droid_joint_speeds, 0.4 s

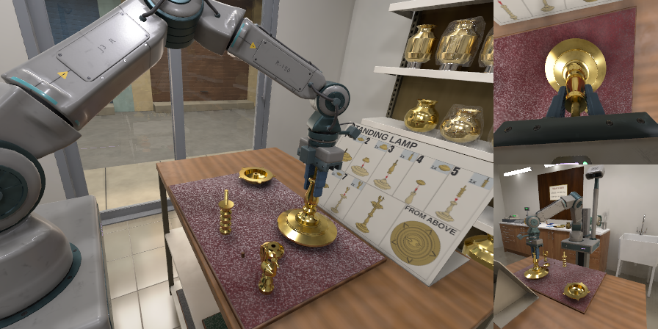R joints -28 51 -48 86 42 62 159, 642 -11 151, 1 0 -100, -14 -99 0, 29. Torso joints 546. Camera 197 -387 447, 50 77 -40, 85 -52 6

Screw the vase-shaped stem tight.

[-0.01, -0.01, -0.01, 0.01, 0.00, 0.00, 0.03, 1.00, 0.000]
